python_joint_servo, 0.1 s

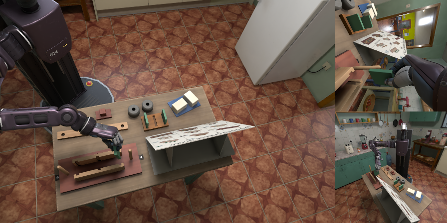R joints 109 52 -113 106 -132 36 -162, 610 -174 186, 58 -26 -77, 59 79 18, 6, tips 12 30 105, 17 48 106, 3 48 107, -8 34 56, -18 33 50. Torso joints 508. Base. Camera 850 -314 986, -20 42 -88, 79 60 11
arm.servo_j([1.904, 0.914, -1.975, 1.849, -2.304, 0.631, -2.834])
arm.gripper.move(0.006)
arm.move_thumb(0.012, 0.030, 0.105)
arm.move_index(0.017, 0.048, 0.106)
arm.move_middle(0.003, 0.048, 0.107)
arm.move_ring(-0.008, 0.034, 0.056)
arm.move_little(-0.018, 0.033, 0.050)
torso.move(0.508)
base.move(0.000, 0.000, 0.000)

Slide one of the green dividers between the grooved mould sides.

arm.servo_j([1.782, 0.946, -1.948, 1.847, -2.465, 0.587, -2.758])
arm.gripper.move(0.000)
arm.move_thumb(0.012, 0.038, 0.104)
arm.move_index(0.017, 0.044, 0.105)
arm.move_middle(0.003, 0.044, 0.106)
arm.move_little(-0.018, 0.033, 0.051)
